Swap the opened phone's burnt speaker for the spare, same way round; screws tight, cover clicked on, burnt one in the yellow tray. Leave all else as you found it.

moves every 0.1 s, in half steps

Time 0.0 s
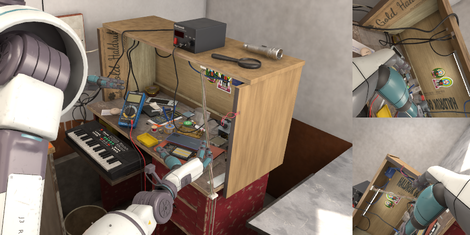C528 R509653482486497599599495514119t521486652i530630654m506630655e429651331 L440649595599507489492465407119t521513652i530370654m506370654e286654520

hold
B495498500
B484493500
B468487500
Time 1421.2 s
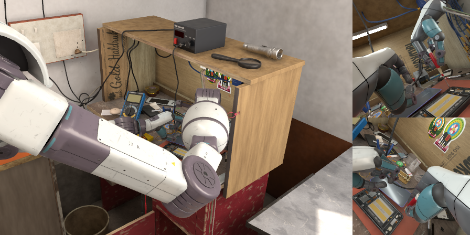C528 R529683552492600503528499596000t521544653i524570655m509556579e510634412 L510692569573566521442574466000t524455633i527428636m509446592e346672520

R500502500
R500506500
R500508500500498500500
Rt503513496
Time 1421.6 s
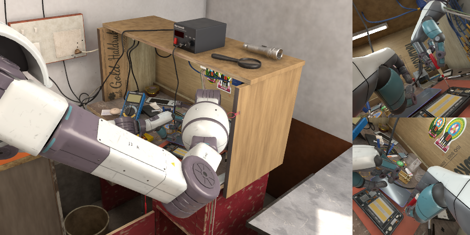C528 R529684552492600503528499596000t521544653i524570655m509556579e510634412 L510692568573566521442574466000t524455633i527428636m509446592e346672520

hold
R500504500
Re504496499
hold
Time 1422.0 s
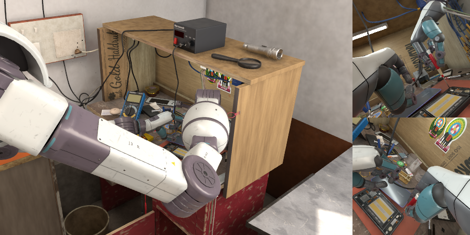C528 R529684552492600503527499596000t522544653i524570655m509556579e510634412 L510692568573566521442574466000t524455633i527428636m509446592e346672520

hold
R501504497500526500500
R501504497500552500500
R498504497500574500500
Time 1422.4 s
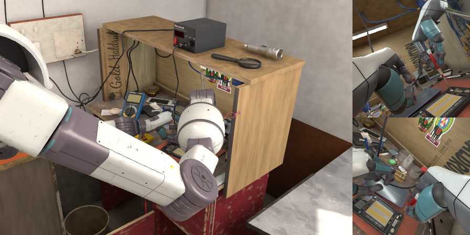C528 R530684552492600505543499590000t522544653i524570655m509556579e509636412 L510692568573566521442574466000t524455633i527428636m509446592e346672520

R499504496499586498500
R499504496499594498500
R499504496499598498500e444536560
R498504497496600498500
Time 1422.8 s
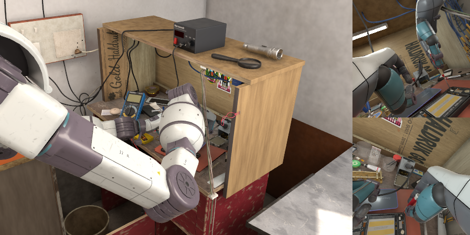C528 R530684550495599510592500540000t522544653i524570655m509556579e499645418 L510692568573566521442574466000t524455633i527428636m509446592e346672520

R498504497496600498500
R496504498496596498500e439510594
R495504496496588498500
R496504498495560496500
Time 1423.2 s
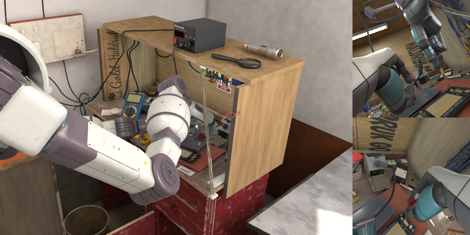C528 R530684550501599510597501478000t522544653i524570655m509556579e487647435 L510692568573566521442574466000t524455633i527428636m509446592e346672520

hold
hold
hold
R500498500
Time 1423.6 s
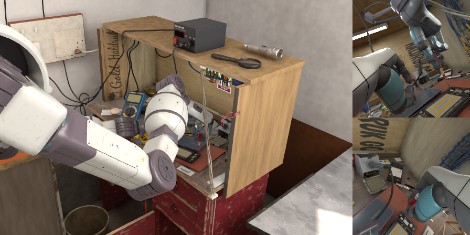C528 R530684549503600508596500473000t522544653i524570655m509556579e485647440 L510692568573566521442574466000t524455633i527428636m509446592e346672520

R501492502500494500500
R502490503500458500500
R502494503500416500500e557498415
R503498501502394499500
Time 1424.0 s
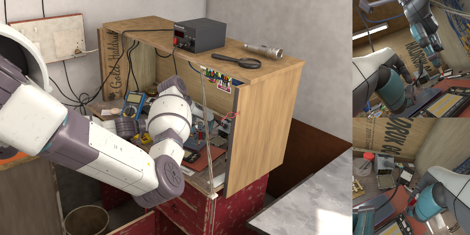C528 R530683551500600507599499510000t522544653i524570655m509556579e490647432 L510692569573566521442574466000t524455633i527428636m509446592e346672520

R501498502503388501500e572480394
R499498503504388502500
R501500504504390502500
R499502503505398504500e558452446
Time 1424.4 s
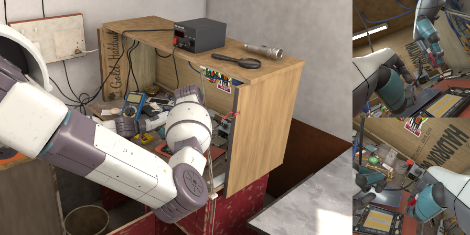C528 R529683551495600505564499577000t522544653i524570655m509556579e503641415 L510692568573566521442574466000t524455633i527428636m509446592e346672520

R501500502505410504500
R504498502505428504500
R501500502505458504500
hold
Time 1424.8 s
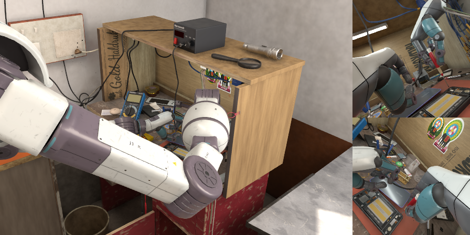C528 R529683552493600505529498596000t522544653i524570655m509556579e511633411 L510692568573566521442574466000t524455633i527428636m509446592e346672520

R500498500
hold
R502500499
R501504497
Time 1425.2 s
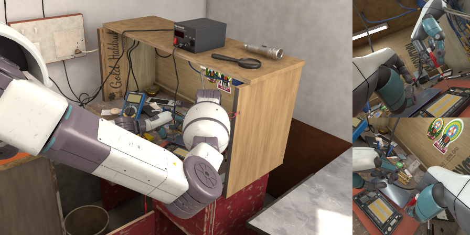C528 R530682551492600505528497596000t522544653i524570655m509556579e511633411 L510692568573566521442574466000t524455633i527428636m509446592e346672520

R502504496
R501502497
R500502500
hold
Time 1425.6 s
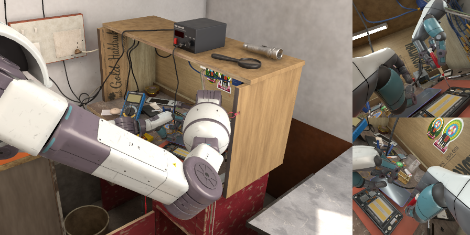C528 R530683551492599505528497596000t522544653i524570655m509556579e511633410 L510692568573566521442574466000t524455633i527428636m509446592e346672520

R500506500
R500506500
R500506500
hold
hold
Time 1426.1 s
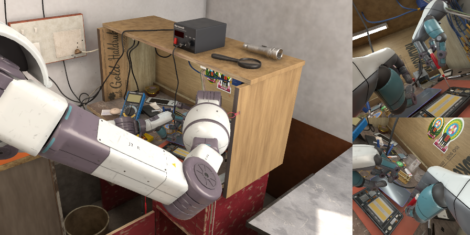C528 R530684551492599505528497596000t522544653i524570655m509556579e510634410 L510692568573566521442574466000t524455633i527428636m509446592e346672520

R499504498498524501500
R498504497498552501500
R497504495499576498500
R497504495499590498500
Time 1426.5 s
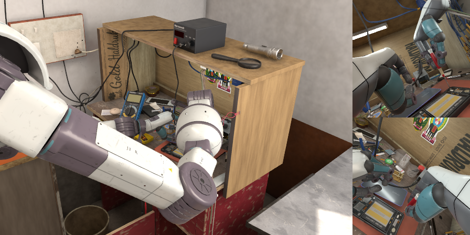C528 R530684551492599507555498583000t522544653i524570655m509556579e507638411 L510692568573566521442574466000t524455633i527428636m509446592e346672520

R498504497499598498500e446546545
R498504497499600498500
R498504497498600497500
R496504498496598498500e437520594
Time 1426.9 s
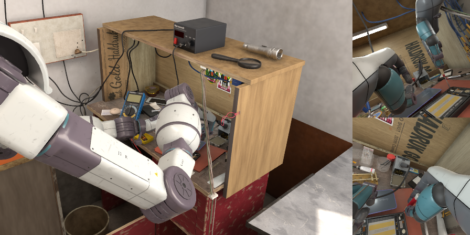C528 R530684550497599511595499530000t522544653i524570655m509556579e495647421 L510692568573566521442574466000t524455633i527428636m509446592e346672520

R494504499496596498500
R496502498496588498500
R496500498496556498500
R500498500
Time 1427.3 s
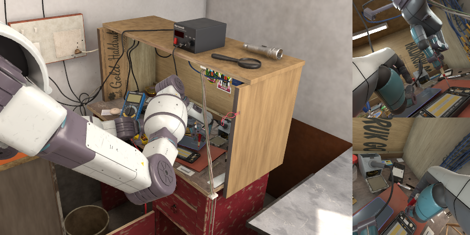C528 R529684549503599510597500474000t522544653i524570655m509556579e484649438 L510692569573566521442574466000t524455633i527428636m509446592e346672520

R502496499496506498500
R502492499497494499500
R501494502499456498500e535496456
R502496503499416498500
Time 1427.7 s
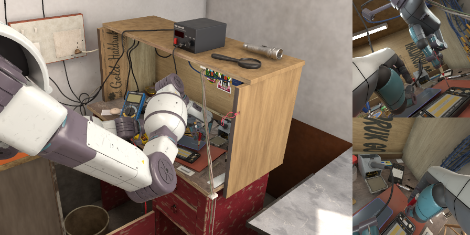C528 R529683550503600509599498483000t522544653i524570655m509556579e486648436 L510692569573566521442574466000t524455633i527428636m509446592e346672520

R504500499500394500500e571490389
R504498499501388502500
R503498501504388502500e573466403
R502498503505390504500
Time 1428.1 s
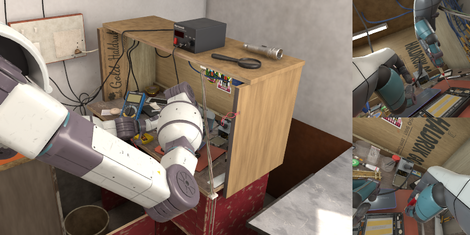C528 R529683550498600507583498556000t522544653i524570655m509556579e500643417 L510692568573566521442574466000t524455633i527428636m509446592e346672520

R504500502505400504500
R504500502505410504500
R502500503505426504500
R504498502503458505500
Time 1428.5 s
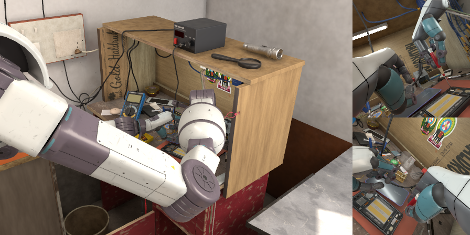C528 R530683551494600505534497594000t522544653i524570655m509556579e510634410 L510692568573566521442574466000t524455633i527428636m509446592e346672520

hold
hold
hold
hold
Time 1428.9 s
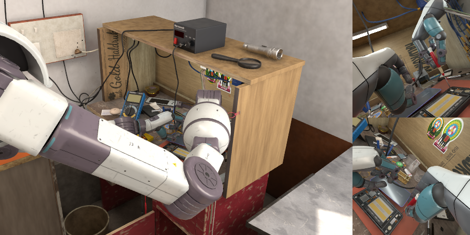C528 R530683551491599505528497596000t522544653i524570655m509556579e511633410 L510692568573566521442574466000t524455633i527428636m509446592e346672520

R498502501
hold
R498504501
R500504500
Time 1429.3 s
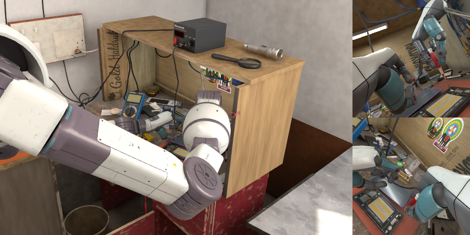C528 R530683551491599505528497596000t522544653i524570655m509556579e511633410 L510692568573566521442574466000t524455633i527428636m509446592e346672520

R500506500
hold
hold
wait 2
R500502500500524500500
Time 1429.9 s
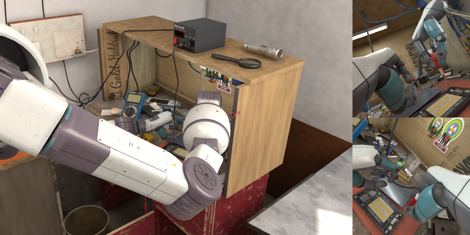C528 R529684551491599505528497596000t522544653i524570655m509556579e511634410 L510692568573566521442574466000t524455633i527428636m509446592e346672520

R499504498500550500500
R495504496500574500500t501513496
R497504495499586498500
R497504495499596498500e448546541
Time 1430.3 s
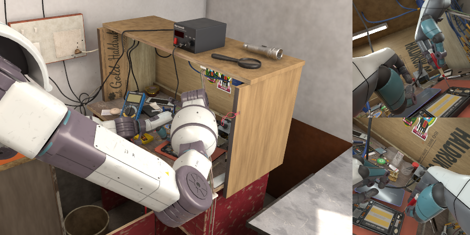C528 R529684550493599509567498574000t521544653i524570655m509556579e504641411 L510692568573566521442574466000t524455633i527428636m509446592e346672520

R496504498498598497500
R496502498498600497500
R494502499498598497500e434522593
R496502498496596498500
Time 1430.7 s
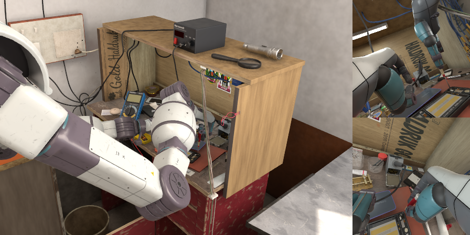C528 R529684550500599512599499515000t521544653i524570655m509556579e492648425 L510692568573566521442574466000t524455633i527428636m509446592e346672520

R494502499496590498500
R496500501496560498500
R498496501496526498500
R503494498496506498500
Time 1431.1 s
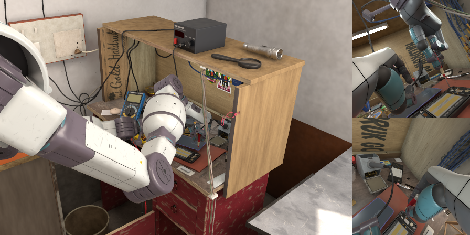C528 R529684549504599510596499472000t521544653i524570655m509556579e483649439 L510692569573566521442574466000t524455633i527428636m509446592e346672520

R502490499497496499500e512492500
R500494500499460498500e535498458
R503496501499420498500
R504500499500396500500
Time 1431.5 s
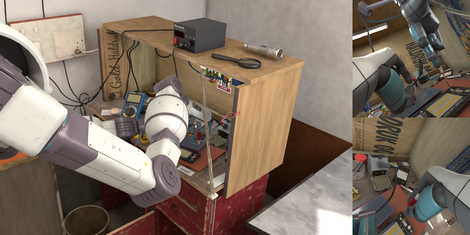C528 R529683550503600509600497498000t521544653i524570655m509556579e489648431 L510692569573566521442574466000t524455633i527428636m509446592e346672520

R506496501501388502500e572478391
R503500501504386502500
R504500502504388502500e571452415
R502500503505398504500
